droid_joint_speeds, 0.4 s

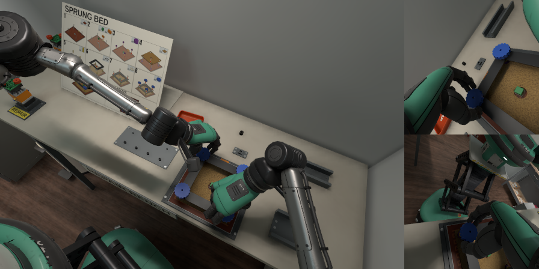R joints 83 49 -75 93 117 -106 -104, 414 -187 56, 1 0 -100, -90 44 0, 38, tips 15 20 125, 23 73 126, 6 73 126, -10 40 66, -21 39 60. L joints 112 24 -109 107 61 -61 78, 505 -34 56, 2 -1 -100, -96 27 -2, 39, tips 15 -19 124, 23 -73 125, 6 -73 125, -10 -40 66, -21 -39 60. Torso joints 252. Base. Camera 257 -211 603, 45 34 -83, 65 -76 4

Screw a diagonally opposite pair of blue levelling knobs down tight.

[-0.06, 0.28, 0.05, 0.19, 0.09, 0.46, 0.60, 0.79, 0.004, 0.047, -0.015, -0.002, -0.022, -0.006, -0.001, -0.021, -0.009, 0.000, 0.000, -0.007, 0.001, 0.000, -0.004, -0.05, 0.19, 0.02, -0.05, 0.31, 0.53, -1.09, 0.78, 0.002, -0.033, -0.008, -0.001, 0.013, -0.003, 0.000, 0.013, -0.004, 0.000, 0.000, -0.004, 0.000, 0.000, -0.002, 0.000, 0.000, 0.000, 0.000]
